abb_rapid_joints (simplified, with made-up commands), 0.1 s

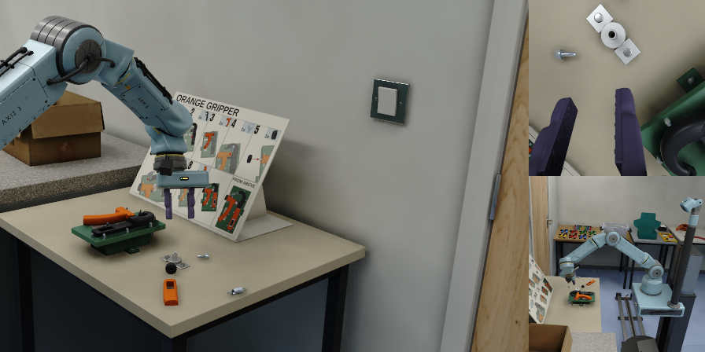R joints -6 49 9 78 -50 85 -60, 623 50 87, -20 -35 -91, -87 50 0, 34. Torso joints 540. Base. Camera -157 -942 544, 70 66 -28, 70 -71 6
MoveAbsJ [-5.7,49.5,9.4,78.2,-50.4,85.3,-59.9], v10, fine, tool0;
g_MoveTo 33.9;
Set_torso [540.5];
Set_base [0.0,0.0,0.0];

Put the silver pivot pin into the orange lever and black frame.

MoveAbsJ [5.9,47.3,15.7,83.6,-40.1,68.3,-54.3], v500, fine, tool0;
Set_base [0.0,-0.1,0.0];
